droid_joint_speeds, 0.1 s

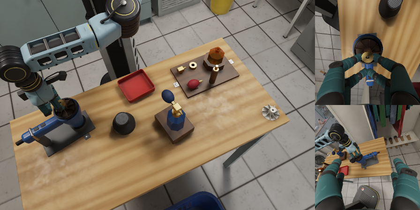R joints -6 61 42 133 100 -81 105, 415 -281 411, 58 56 -60, 44 -83 -34, 112, tips 19 -66 131, 19 66 131, -19 66 131, -19 -66 131. L joints 79 1 -79 61 -105 94 92, 526 -33 193, 0 0 -100, 83 56 0, 18, tips 19 17 130, 19 -17 130, -19 -5 127, -19 5 126. Torso joints 822. Base. Camera 833 353 824, -46 -6 -89, -7 100 -4

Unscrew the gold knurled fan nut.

[0.00, -0.01, 0.01, 0.00, 0.00, -0.01, -0.01, 0.00, 0.000, 0.000, 0.000, 0.000, 0.000, 0.000, 0.000, 0.000, 0.000, 0.000, 0.000, 0.000, -0.06, 0.07, 0.11, 0.01, -0.10, 0.06, 2.01, 0.98, 0.004, 0.052, 0.032, 0.000, -0.079, 0.055, 0.000, -0.041, 0.036, 0.000, 0.040, 0.030, 0.000, 0.000, 0.000, 0.00]
